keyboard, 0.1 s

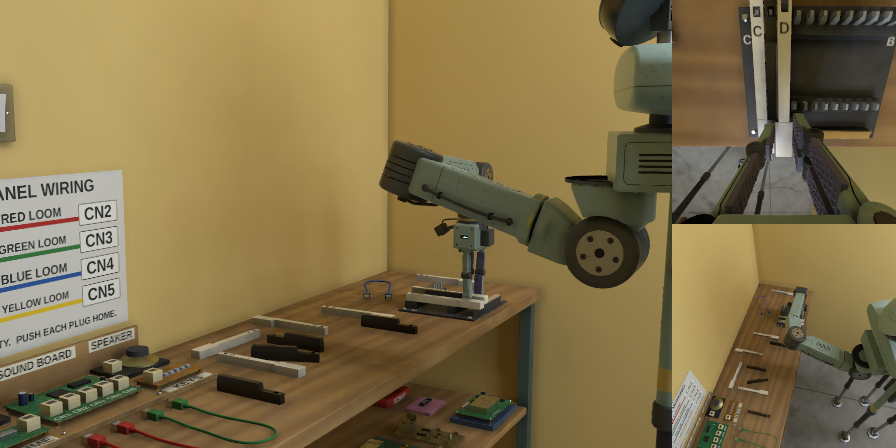R 295 382 1736, -1 100 1, 52 0 85, 22. Base. Camera 440, 0 14 99, 100 0 0

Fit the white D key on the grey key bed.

> x22
